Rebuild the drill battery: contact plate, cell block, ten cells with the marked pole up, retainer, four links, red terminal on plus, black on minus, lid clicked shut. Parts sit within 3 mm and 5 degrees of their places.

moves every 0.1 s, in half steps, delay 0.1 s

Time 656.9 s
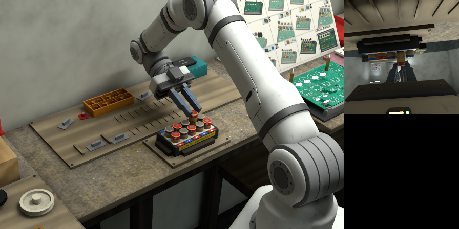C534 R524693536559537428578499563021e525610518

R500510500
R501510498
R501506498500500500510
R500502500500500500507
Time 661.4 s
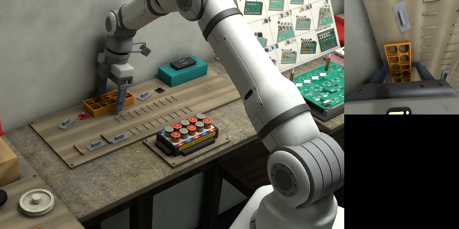C534 R466708566486598489562500422079e520601509

hold
hold
hold
hold
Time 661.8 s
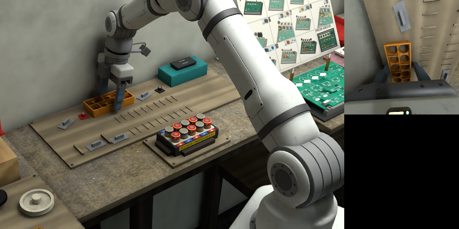C534 R466708566486598489562500422061e520601509

hold
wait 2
R500492500
R502484499
R510472494
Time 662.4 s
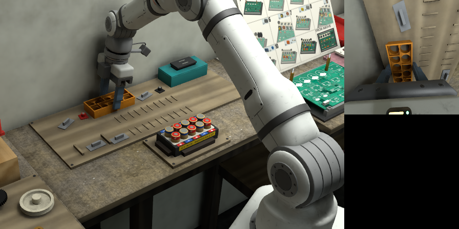C534 R466708566486598489562500422056e520601508

R523464486
R542456475
R562452463
R581456450
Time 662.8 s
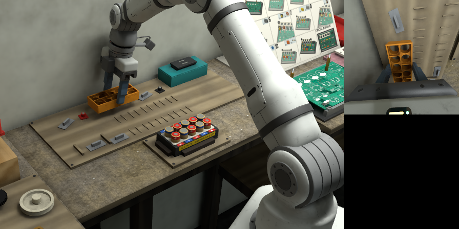C534 R470701563486598489562500422056e524594505

R594464439
R602470433
R604474432
R604480432
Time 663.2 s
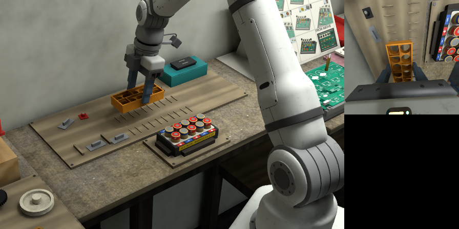C534 R489693551486598490562501422056e536578495

R604484434
R596492438
R584500445
R562510457
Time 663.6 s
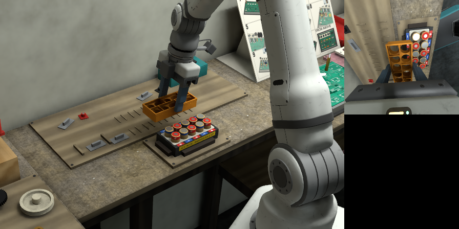C534 R510690537486598490562501422056e548568484

R542514470
R523514484
R510510494
hold
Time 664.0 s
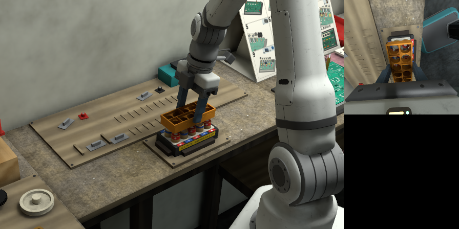C534 R520692531486598489562500422056e552565481

R499502502
hold
hold
hold
hold
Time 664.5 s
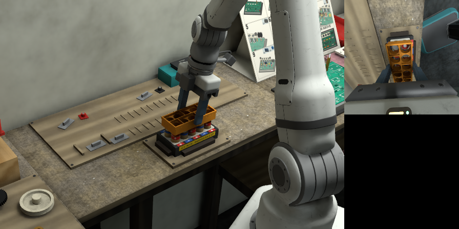C534 R520693531486598489562500422056e552565481

hold
R501502498500498500500
R499506496
R499510496
R501510498
R500510500
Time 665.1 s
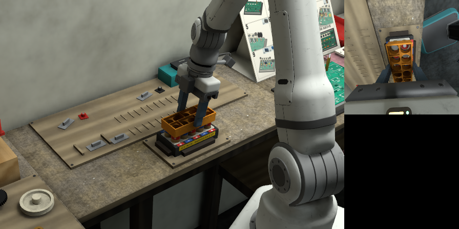C534 R520695530486598489563500422056e552566482

R500510500
R500510500
R500510500
R500510500
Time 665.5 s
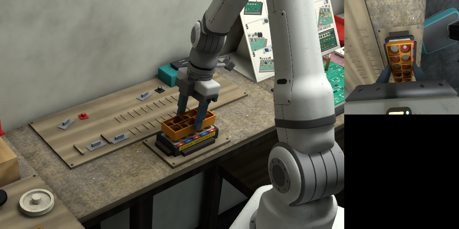C534 R520697530486598489563500422056e551567483

R500510500
R500510500
R500510500
R500510500500500500510
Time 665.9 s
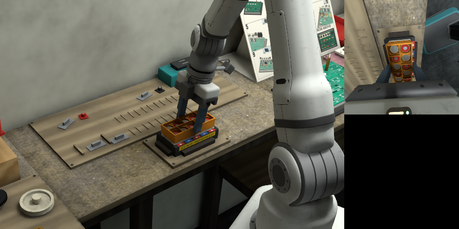C534 R520699530486598489563500422056e550567485

R500506500500500500508
hold
R500500500
hold
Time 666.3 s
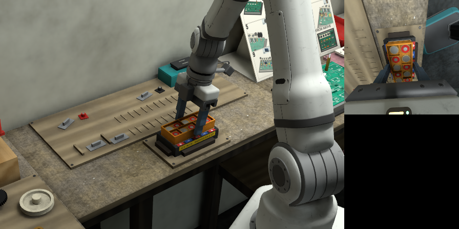C534 R520700530486598489563500422064e550568486

hold
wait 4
R500492500
R500482500
R500466500
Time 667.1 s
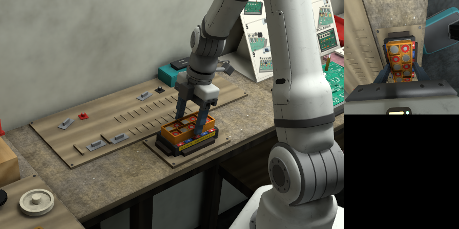C534 R520699530486598489563500422064e550568486

R496454499
R484438500501500498500
R467430499501498496460
R442430498502498492460
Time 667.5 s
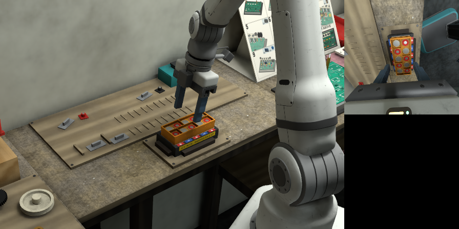C534 R518689530487599490563500422064e552564479

R419442498503498490460
R397472496505498489460
R387506495507498490466
R390546494509498490500
